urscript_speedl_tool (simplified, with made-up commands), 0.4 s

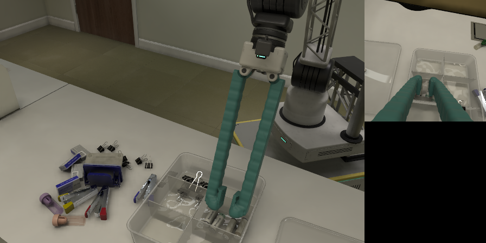R 91 514 461, -22 87 -44, -90 0 45, 18. Camera 592, 0 57 82, 100 0 0

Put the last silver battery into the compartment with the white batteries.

speedl(in_tool([0.052, 0.064, -0.159, 0.00, 0.00, 0.00]), a=5)
rq_move(174)
